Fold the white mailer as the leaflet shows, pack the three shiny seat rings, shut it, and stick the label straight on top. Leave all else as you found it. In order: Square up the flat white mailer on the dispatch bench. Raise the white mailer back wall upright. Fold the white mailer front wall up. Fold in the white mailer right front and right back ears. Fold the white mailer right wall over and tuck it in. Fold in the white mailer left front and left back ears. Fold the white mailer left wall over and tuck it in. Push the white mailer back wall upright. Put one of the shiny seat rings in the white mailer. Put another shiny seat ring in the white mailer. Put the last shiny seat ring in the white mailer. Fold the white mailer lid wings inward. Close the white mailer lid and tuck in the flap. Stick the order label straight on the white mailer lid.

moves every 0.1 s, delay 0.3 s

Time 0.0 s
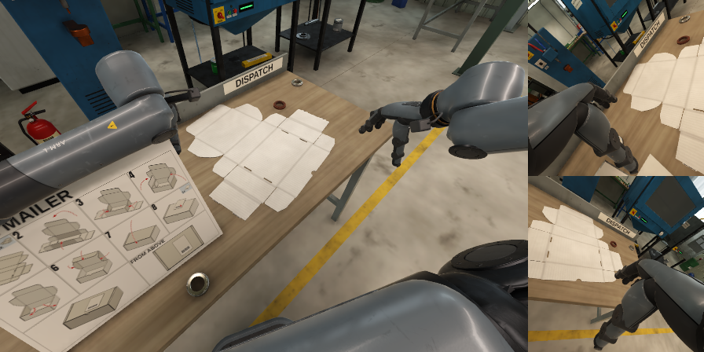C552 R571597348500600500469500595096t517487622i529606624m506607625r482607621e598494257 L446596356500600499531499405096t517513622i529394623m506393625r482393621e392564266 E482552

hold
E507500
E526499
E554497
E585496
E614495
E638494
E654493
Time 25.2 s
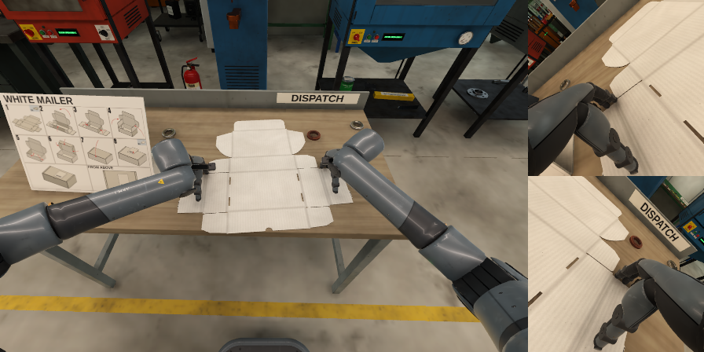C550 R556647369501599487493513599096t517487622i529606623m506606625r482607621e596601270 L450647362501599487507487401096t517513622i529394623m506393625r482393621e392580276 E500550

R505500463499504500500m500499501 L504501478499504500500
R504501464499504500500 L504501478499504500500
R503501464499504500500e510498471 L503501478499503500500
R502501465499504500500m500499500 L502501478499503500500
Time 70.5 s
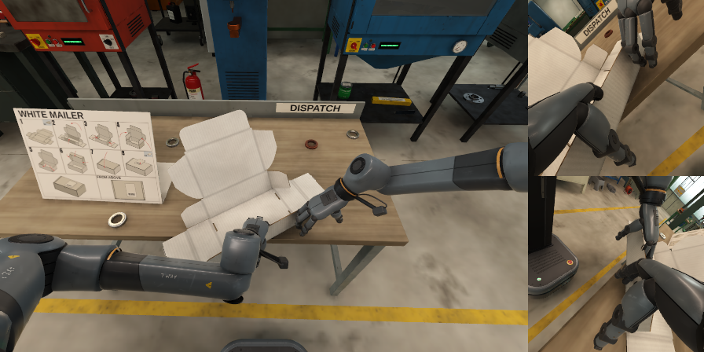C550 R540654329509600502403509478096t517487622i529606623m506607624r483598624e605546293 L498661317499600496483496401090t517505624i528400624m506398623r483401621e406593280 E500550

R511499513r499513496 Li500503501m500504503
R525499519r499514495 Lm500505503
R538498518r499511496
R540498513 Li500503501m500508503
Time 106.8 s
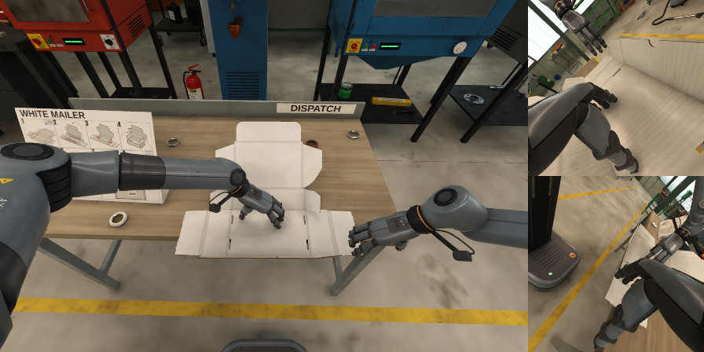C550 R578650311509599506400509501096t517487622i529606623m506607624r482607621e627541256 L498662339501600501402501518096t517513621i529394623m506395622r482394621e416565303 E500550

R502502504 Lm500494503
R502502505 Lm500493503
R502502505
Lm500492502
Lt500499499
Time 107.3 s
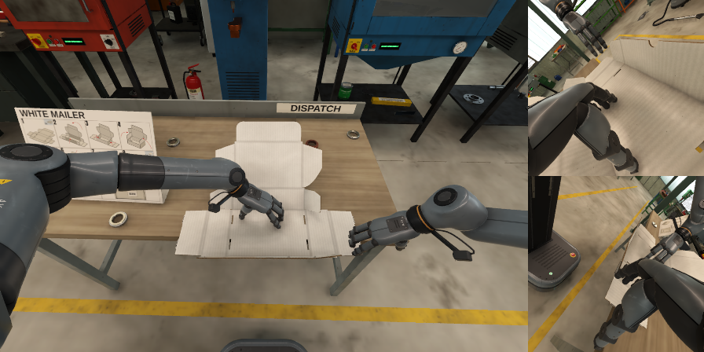C550 R578650311509599506400509501096t517487622i529606623m506607624r482607621e627541257 L498661339502600501402502518096t517513622i529394623m506395624r482394621e415565302 E500550

Lm500492501
Lt499500500m500492500
Lt500501501
Lt500501501
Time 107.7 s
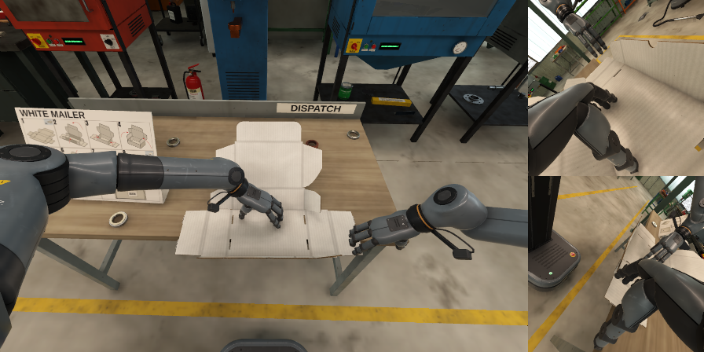C550 R578650312509599506400509501096t517487622i529606623m506607624r482607621e627541257 L498661339503600501402503518096t517512621i529394623m506394626r482394621e415565302 E500550

hold
Lm500493500
R502503500
R502507485502500502500
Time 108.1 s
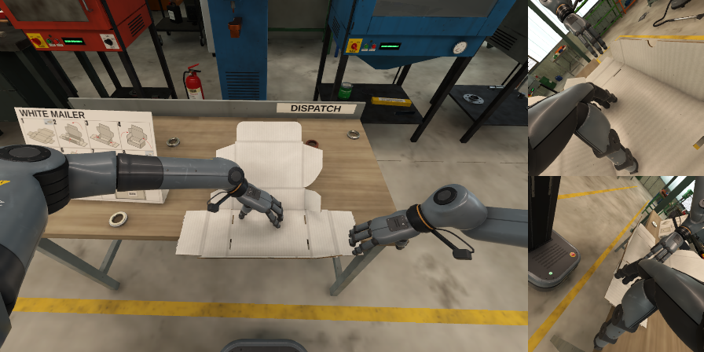C550 R578650312509599506400509501096t517487622i529606623m506607624r482607621e627541257 L498661339503600501402503518096t517513622i529394623m506393625r482394621e415566302 E500550

R502512468504499503500
R504514459505499503500 Lm500493500
R502513459504500504500
R491511469503500503500
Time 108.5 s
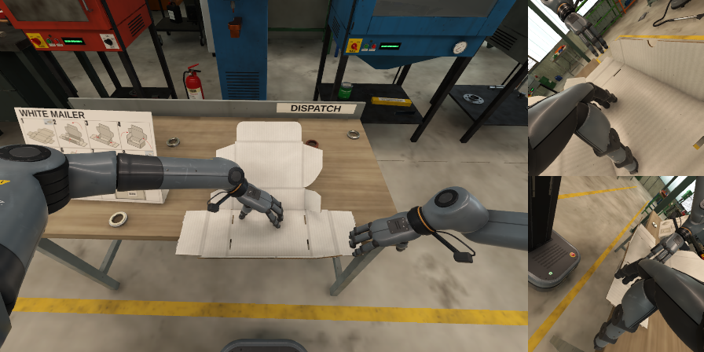C550 R578652307507599508400507501096t517487622i529606623m506607624r482607621e628540252 L498661339503600500402503518096t517513622i529394623m506393625r482394621e415565302 E500550

R479508482 Lm500492499
R469505497 L500517499
R466504507
R477503513
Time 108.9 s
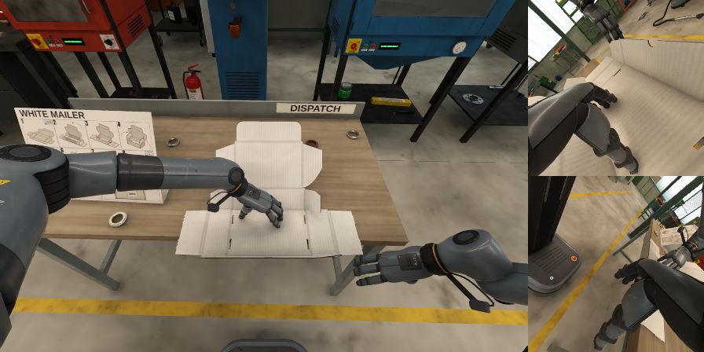C550 R577656292503599514400503501096t517487622i529606623m506607624r482607621e629539246 L497661340502600501402502518096t517513622i529394623m506393625r482394621e415565303 E500550

R491501517
R498495528498500499500 Lm500494501
R498489540496500498500
R494490546495500497500e491499534
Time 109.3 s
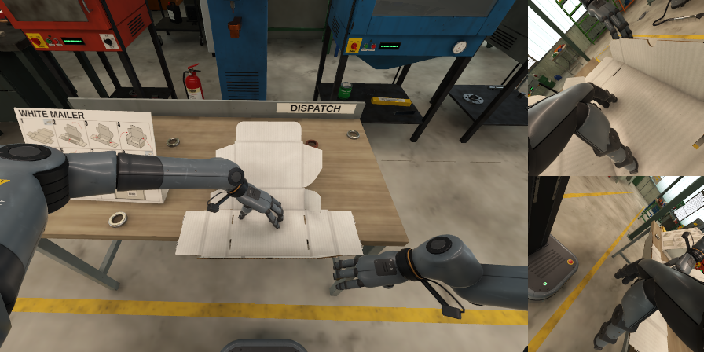C550 R564657292503599515400503501096t517487622i529606623m506607624r482607621e629543250 L497662339502600501402502518096t517513622i529394623m506392624r482394621e415565302 E500550

R488493544495500497500e488500538
R482495536497501498500r500501500 Lm500494501
R476497528498501499500
R469499518 L501517499
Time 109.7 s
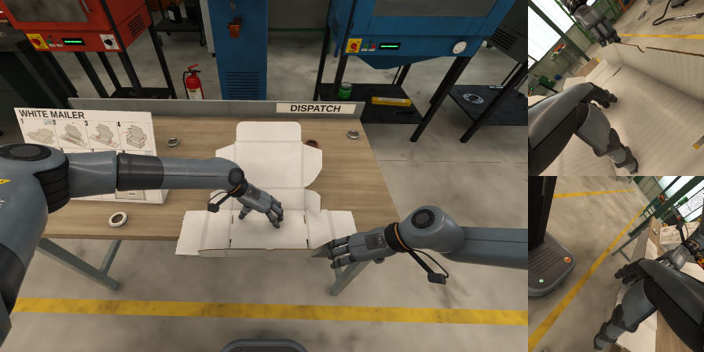C550 R562654306506599510400506500096t517487622i529606623m506607624r482606621e626543261 L497662339502600501402502518096t517513622i529394623m506392624r482394621e415565302 E500550

R464500509 Lm500494502
R463501500 L501517499
R467503495
R481503496
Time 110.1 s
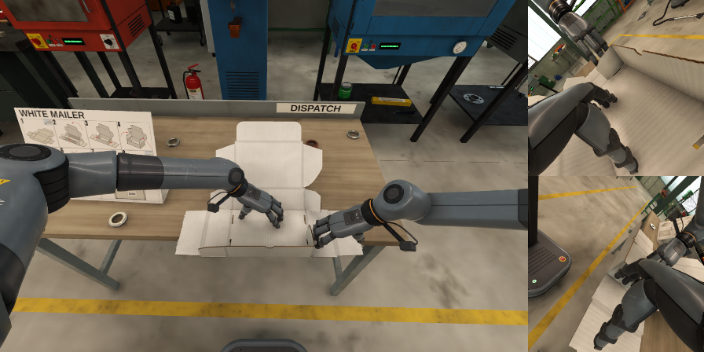C550 R552652317509599507400509501096t517487622i529606623m506606625r482607621e620544274 L497661339502600501402502518096t517513622i529394623m506392624r482394621e415565302 E500550

R497502500i500503499
R516501506 Lm500494500
R530500509i500502499
R541500506i500501499
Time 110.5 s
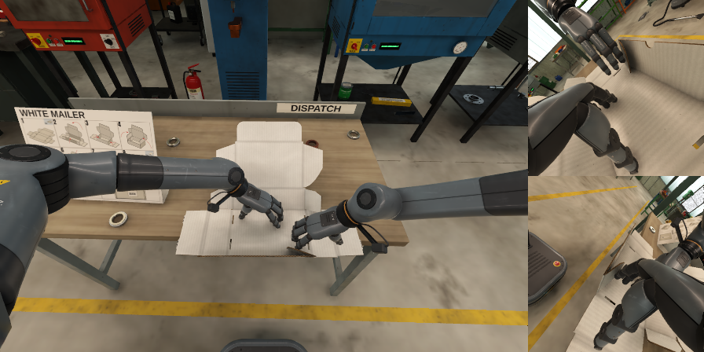C550 R539652315509599507400509501096t517487622i529605624m506607624r482607621e615544283 L498661339503600501402503518096t517513622i529394623m506392625r482394621e415565302 E500550

R543501502
R530501501i500500501 Lm500494500
Ri500498501
Ri500499501
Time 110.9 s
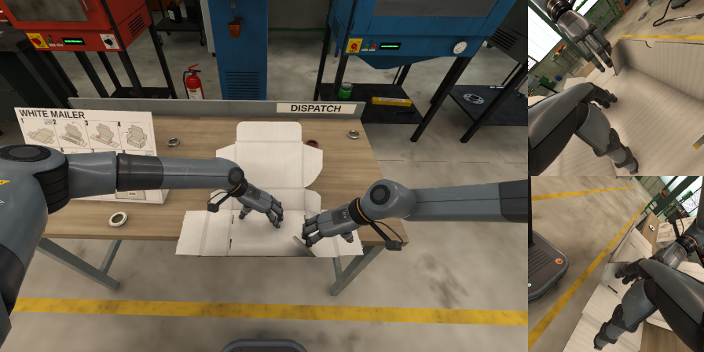C550 R549651317509599507400509501096t517487622i529607623m506607624r482607621e619544276 L497661339503600501402502518096t517513622i529394623m506393625r482394621e415565302 E500550

Lt501500500
hold
hold
R502503503
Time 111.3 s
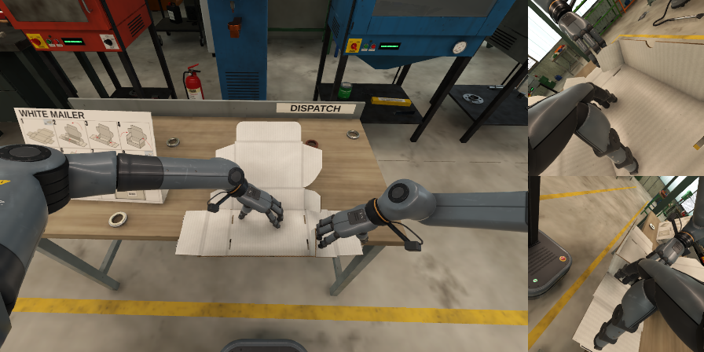C550 R556651317509599507400509501096t517487622i529606623m506607624r482607621e622544271 L497661339502600501402502518096t517513622i529394623m506393624r482394621e415565302 E500550

Lt501499500
hold
R502502502 Lt501498500
Lm500495501
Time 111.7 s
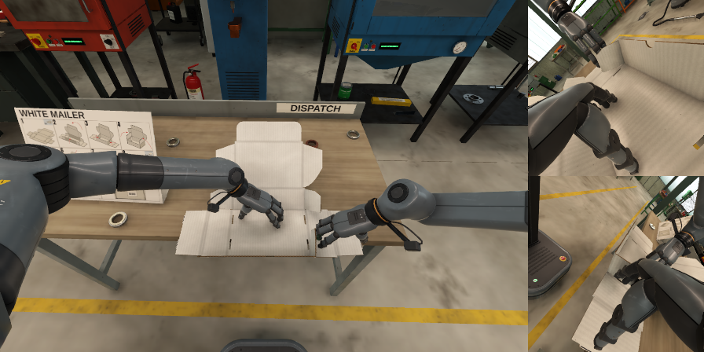C550 R556651317509599507400509501096t517487622i529606623m506607624r482607621e622544271 L497661339502600501402502518096t517514622i529394623m506393624r482394621e415565302 E500550

Lt500497501
Lt500497501
Lt500496502m500495502
Lt500495502
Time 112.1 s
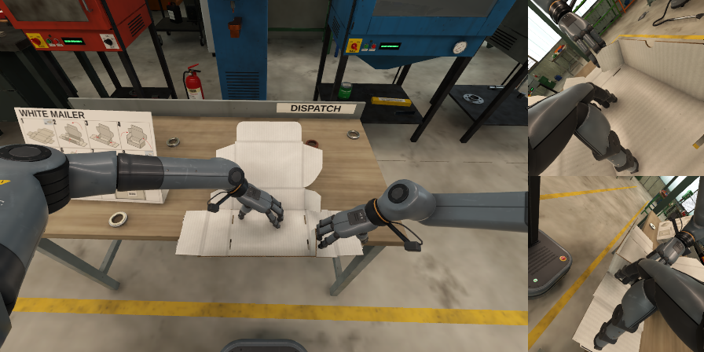C550 R556651317509599507400509501096t517487622i529606623m506607624r482607621e622544271 L497662339502600501402502518096t517513621i529394623m506392624r482394621e415565302 E500550

hold
Lt500496501
Lm500495501
hold
Lt500498500
hold
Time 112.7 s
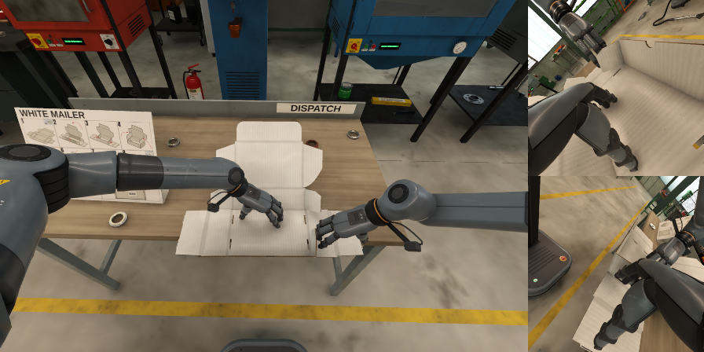C550 R556651317509599507400509501096t517487622i529606623m506607624r482607621e622544271 L497661339502600501402502518096t517511623i529394623m506392625r482394621e415565302 E500550

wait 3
Lt500498500
Lm500496500
hold
hold
Lt501498500
hold
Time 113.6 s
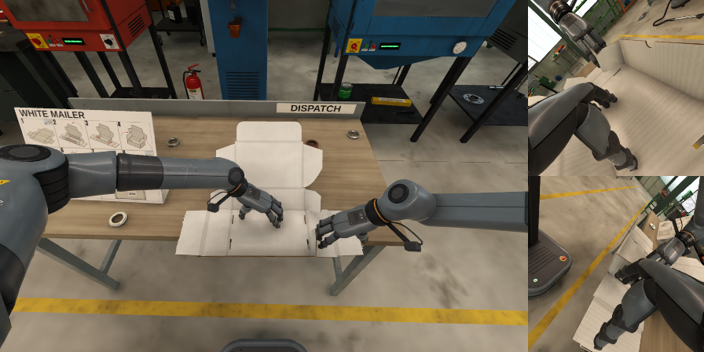C550 R556651317509599507400509501096t517487622i529606623m506607624r482607621e622544271 L497661339502600501402502518096t517510622i529394623m506392625r482394621e415565302 E500550

hold
Lm500496502
hold
Lm500497502
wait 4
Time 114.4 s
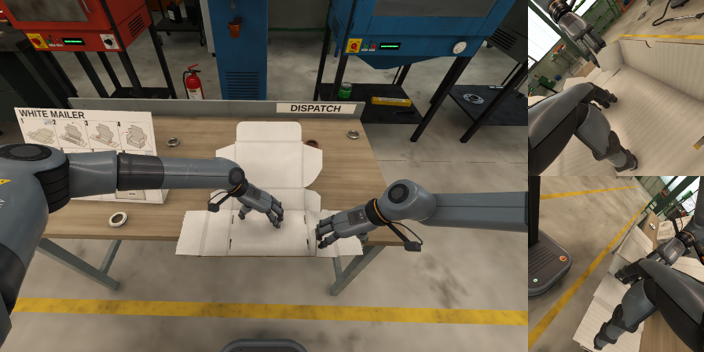C550 R556651317509599507400509501096t517487622i529606623m506607624r482607621e622544271 L498661339502600501402502518096t518510622i529394623m506393625r482394621e415565302 E500550

hold
hold
hold
Lm500496502
Lt500498501
hold
hold
hold
Lm500495501
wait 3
R504501504499500500500
R519500509498500500500
R533498516497500500500 Lm500495500
R532497527492502502500 Lt500499500
R523497538488504505500
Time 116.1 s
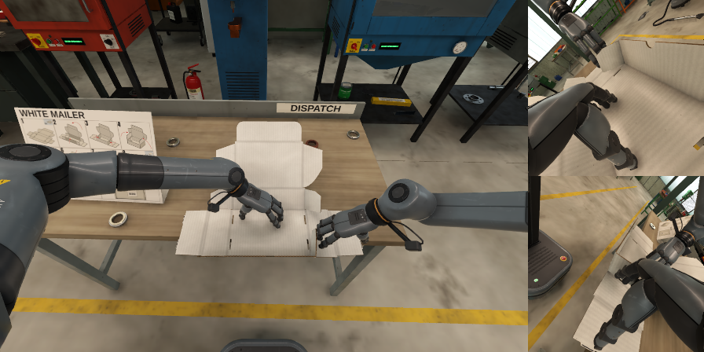C550 R557651317509599507400509500096t517487622i529606623m506607624r482607621e622544271 L498661339502600501402502518096t517509622i529394623m506393625r482394621e415565302 E500550

R516497544486505506500
R513498545487505505500
R504504545492507503500e480516530 L500517499m500495501
R493511542497508500500e479514527
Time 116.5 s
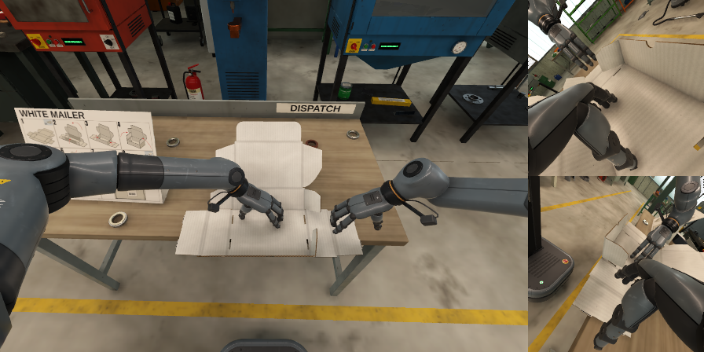C550 R569649328504600494400504503096t517487622i529606623m506607624r482607621e621546273 L497661339502600501402502518096t517509622i529394623m506393624r482394621e415565303 E500550

R481510526
R471506508501500499500
R469500498501496500500 Lm500495502
R470497497500494501500
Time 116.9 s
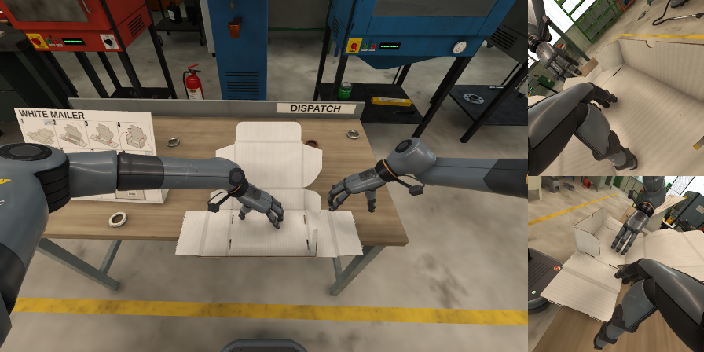C550 R568650345500599484401502513096t517487622i529606623m506607624r482607621e613553285 L497662339502600501402501518096t517509622i529394623m506393624r482394621e415565302 E500550

R469498499500493502500
R466500501500492502500
R466504503500494501500
R469507505
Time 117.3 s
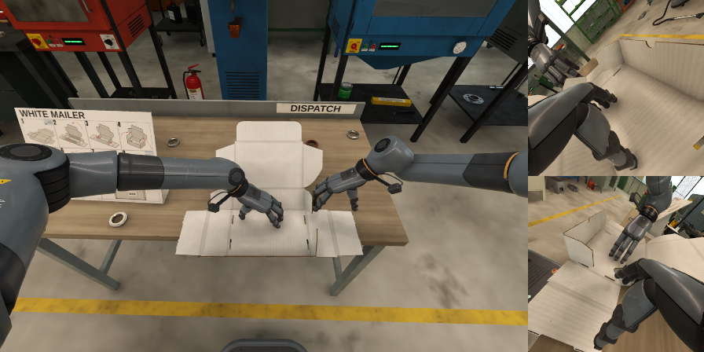C550 R553649344500599484400501505096t517487622i529606623m506607625r482607621e608554290 L497661339502600501402502518096t517509622i529394623m506393625r482394621e415565302 E500550

R481506505
R497503503r500502499
R517500501r500502499
R531498500
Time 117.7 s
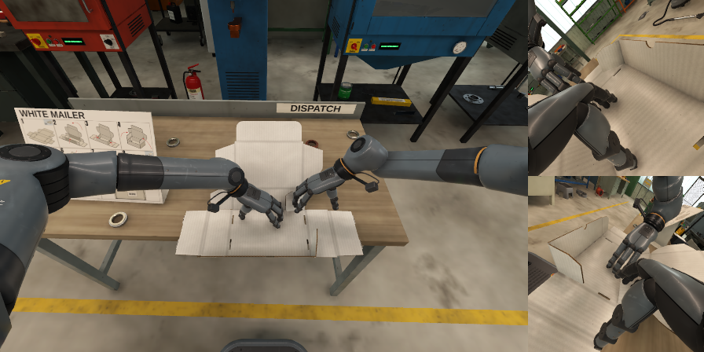C550 R541650344500599485400500500096t517487622i529606623m506607624r482606622e604556295 L497661339502600501402502518096t517509622i529394623m506393625r482394621e415565302 E500550

R540498503
R543499504
R545500495 Lm500495500
R544501485r500499500
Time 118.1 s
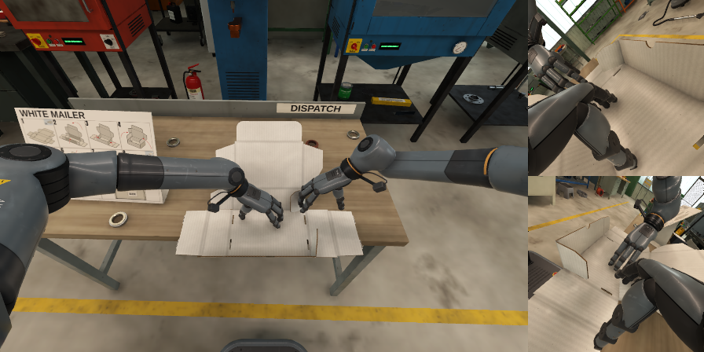C550 R548649344500599485400500500096t517487622i529606623m506607624r482608621e606555293 L497661339502600501402502518096t517509622i529394623m506393625r482394621e415565302 E500550

R529502487
R511502497 L501517499
hold
R499503504 L500517499
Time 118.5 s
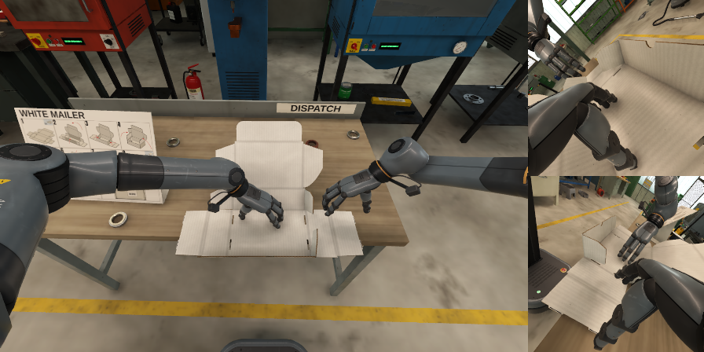C550 R566648339500599485400500500096t517487622i529606623m506607624r482607621e613553285 L497662339502600501402501518096t517509622i529394623m506393624r482394621e415565302 E500550

hold
L500517499
hold
hold
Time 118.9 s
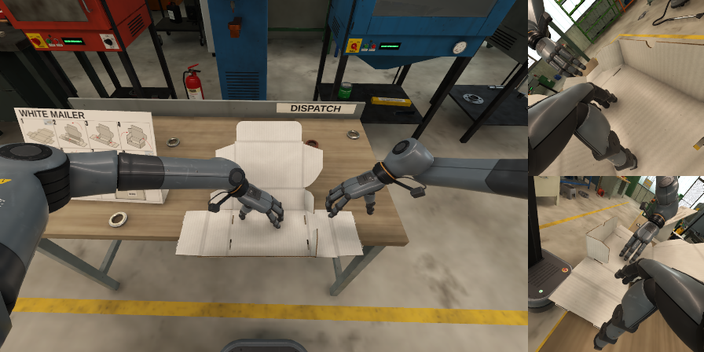C550 R566648339500599485400500500096t517487622i529606623m506607624r482607621e614552284 L498662339501600501402501518096t517509622i529394623m506393624r482394621e415565302 E500550

R501502502
Lm500495502
hold
R502502503
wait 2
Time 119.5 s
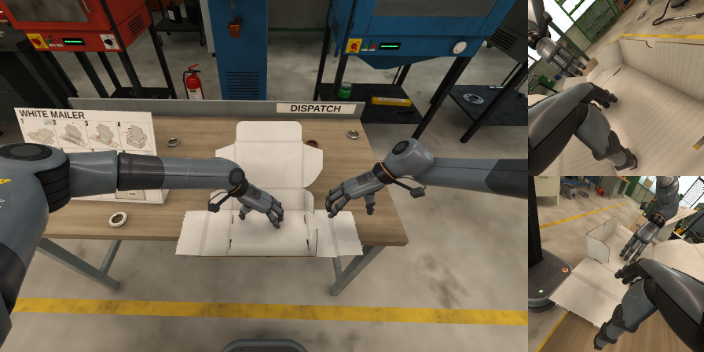C550 R566648339500599485400500500096t517487622i529606623m506607624r482607621e614552284 L497662339502600501402501518096t517509622i529394623m506393624r482394621e415565302 E500550

L501518499
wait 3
Lm500494500
hold
hold
L501507499e510492507
L500495498498498507500e505482507
Re499497502 L500478491499492506500t500502500e497467505
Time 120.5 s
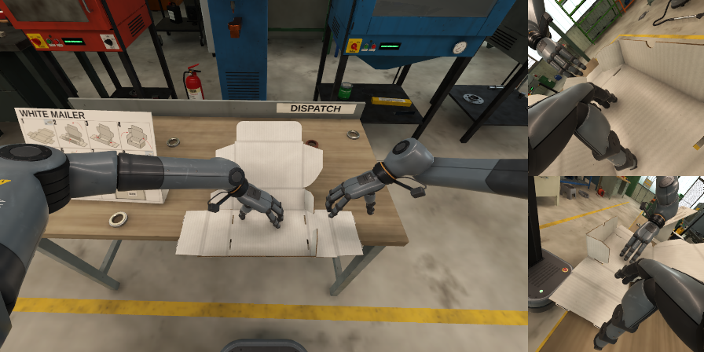C550 R567648339500599485400500500096t517487622i529606623m506607624r482607621e614552284 L498662339502600501402502518096t517509622i529394623m506393624r482394621e415565302 E500550

R500500500 L497463484500486505500t500504500m500501500e488450500
Re499497502 L495461478500482503500m500505500e489446498
L496470479500481502500t500502500e492455495
L499480482499481501500m500504500
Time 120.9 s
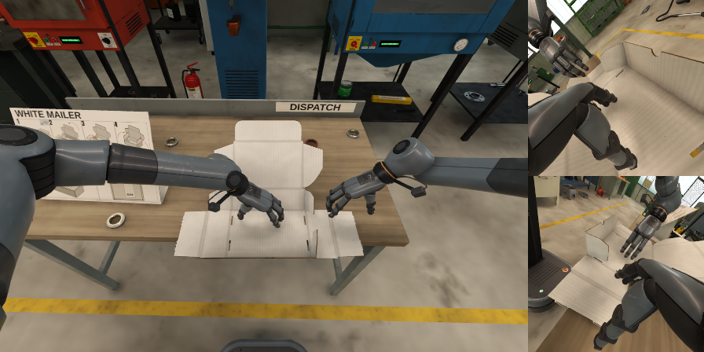C550 R566649338500599484400500500096t517487622i529606623m506607624r482607621e613552282 L496655335497600499401497510096t517510622i529394623m506387625r482394621e413558301 E500550

L501488484498482501500
L500494485498482501500
L499494486500481501500
L499494487500481500500
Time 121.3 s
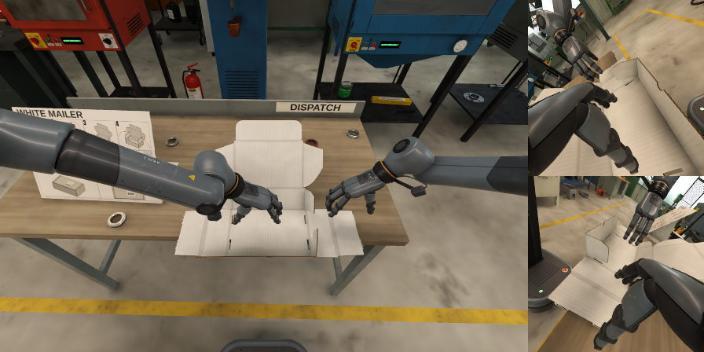C550 R566648338500599484400500500096t517487622i529606623m506607624r482607621e613551283 L495643328494600498402494483096t517513622i529394623m506392625r482394621e408540300 E500550

L500495488500481500500
L502497489500481501500
R501501500 L503498490500481501500
L503499491500482500500e499515496
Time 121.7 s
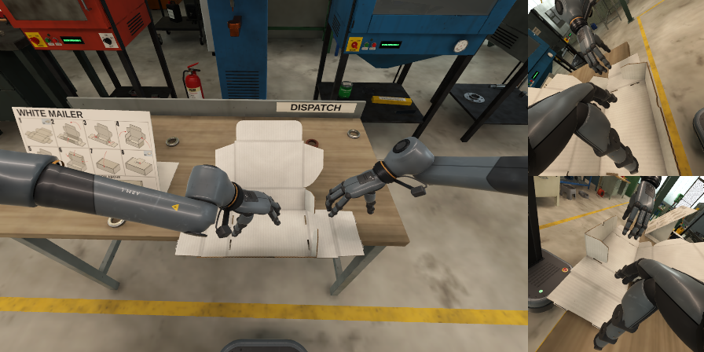C550 R566648338500599484400500500096t517487622i529606623m506607624r482607621e613551284 L495640321494600495410493457096t517513622i529394623m506393625r482394621e399550293 E500550

L503499493500482499500
L504500494499482499500
L504502494499481499500
L504502495500481500500
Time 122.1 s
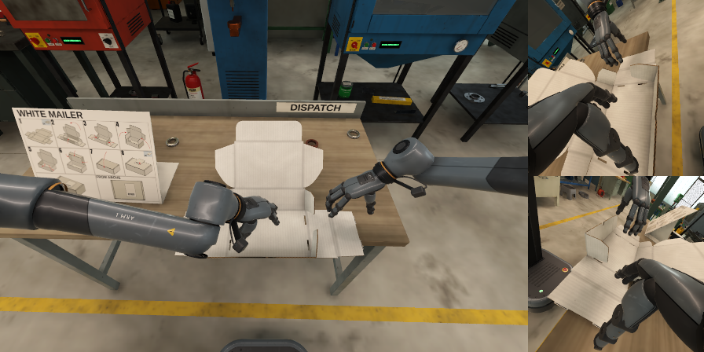C550 R566649338500599484400500500096t517487622i529606623m506607624r482607621e613551283 L496639317495600494426492434096t517513622i529394623m506393625r482394621e396558289 E500550

L504501495500482500500
L504501494500482500500
L504501494499482500500e510515504
L504501494499482499500e513513505
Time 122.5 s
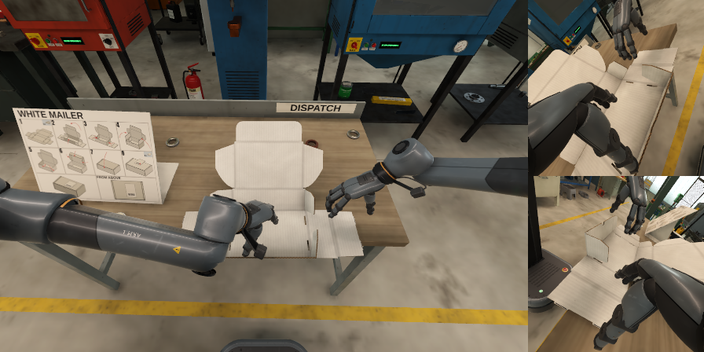C550 R566649338500599484400500500096t517487622i529606623m506607624r482607621e613551283 L498640315498600492447492416096t517513622i529394623m506393625r482394621e398566289 E500550

R499500500 L504501495500482499500
L503501495500481500500
L503504495499482500500
L502518496500489500500
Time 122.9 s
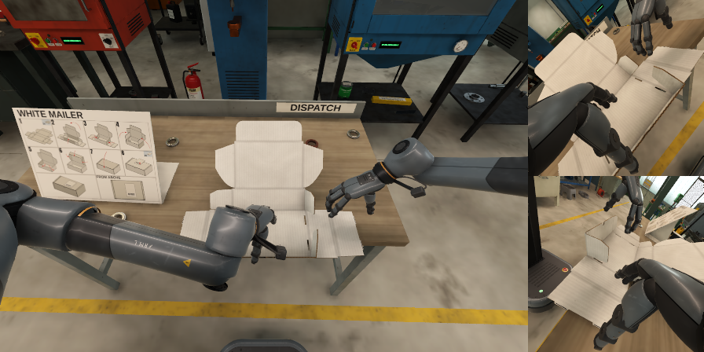C550 R566649338500599484400500500096t517487622i529606623m506607624r482607621e613551283 L500640312502600491475492404096t517513622i529394623m506393625r482394621e403574290 E500550

L501533498
L500537501e505513496
L500533502e505509498
L499527503
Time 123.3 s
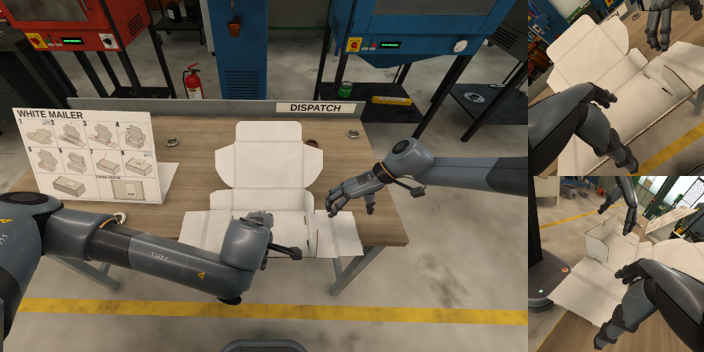C550 R566649338500599484400500500096t517487622i529606623m506607624r482607621e613551284 L501645311503600492492492401096t517513622i529394623m506393625r482394621e407580290 E500550

L500523503
L500518503
L499516502
R501501501 L499517501m500498500
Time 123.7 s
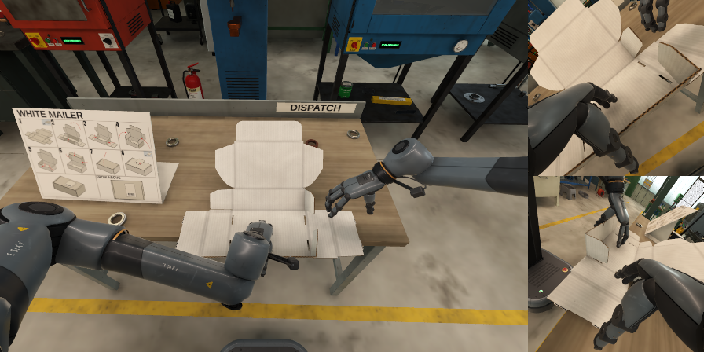C550 R566649338500599484400500500096t517487622i529606623m506607624r482607621e613551283 L501658312503600492491492401096t517513622i529394623m506393625r482394621e409585289 E500550

L499518501i500503501m500504501r500503500
L499518502i500505502m500507501r500505500
L499517503m500508502r500505500
L499517503i499506501r500505500
